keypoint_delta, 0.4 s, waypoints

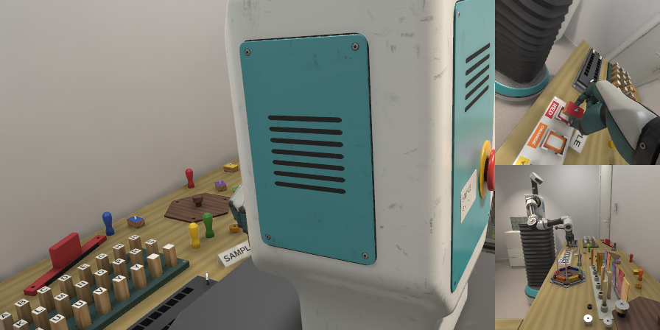R -22 484 956, 0 100 0, -56 0 -83, 11, tips 16 30 124, 17 67 125, 6 45 63, -10 43 56, -22 42 51. Base. Camera 546, -3 32 95, 99 10 0

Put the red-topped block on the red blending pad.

R501512500494500491505500509t502518495i502483494m500500500r500499500l501499501 B500500500
